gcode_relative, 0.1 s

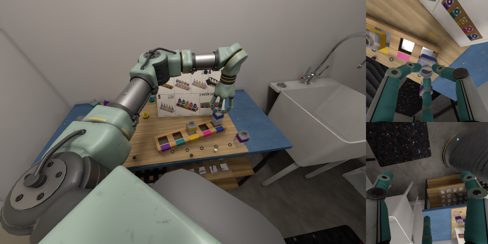R 335 -420 278, 0 0 -100, 0 100 0, 142, tips 0 -82 147, 71 41 147, -71 41 147. L 580 134 154, -1 -2 -100, 96 29 -1, 25, tips 0 20 146, 19 -10 146, -17 -10 146. Base. Head 32 47. Camera 93 41 558, 57 37 -73, 54 -84 0

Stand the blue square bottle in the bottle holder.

T2 G91 G1 X0.0 Y0.2 Z-2.1 A0.0 B0.0 C0.0 S9.5
